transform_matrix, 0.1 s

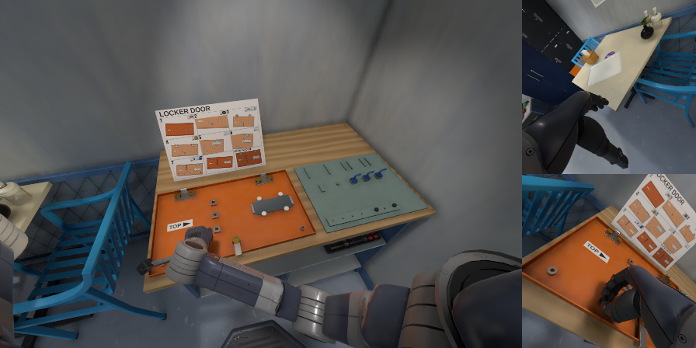R 400 130 35, 0 0 -100, 100 7 0, 5, tips 15 35 124, 24 58 125, 7 54 124, -10 43 56, -22 42 51. L 109 605 223, 0 0 -100, -43 -90 0, 96, tips 15 12 123, 21 -106 124, 4 -106 125, -13 -107 122, -28 -104 102. Base. Camera 110 -13 667, 67 -13 -73, -19 -98 0
right matrix: -0.067 0.998 0.003 0.400 0.998 0.067 0.001 0.130 0.001 0.003 -1.000 0.035; gripper: 0.005; thumb: 0.015 0.035 0.124; index: 0.024 0.058 0.125; middle: 0.007 0.054 0.124; ring: -0.010 0.043 0.056; little: -0.022 0.042 0.051
left matrix: 0.904 -0.428 -0.002 0.109 -0.428 -0.904 0.002 0.605 -0.002 -0.001 -1.000 0.223; gripper: 0.096; thumb: 0.015 0.012 0.123; index: 0.021 -0.106 0.124; middle: 0.004 -0.106 0.125; ring: -0.013 -0.107 0.122; little: -0.028 -0.104 0.102
base: 0.000 0.000 0.000

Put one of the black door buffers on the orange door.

right matrix: -0.067 0.998 0.000 0.400 0.998 0.067 0.000 0.131 0.000 0.000 -1.000 0.037; gripper: 0.000; thumb: 0.016 0.050 0.119; index: 0.022 0.050 0.122; middle: 0.006 0.048 0.122; ring: -0.011 0.043 0.056
left matrix: 0.904 -0.428 -0.002 0.110 -0.428 -0.904 0.002 0.605 -0.003 -0.001 -1.000 0.222
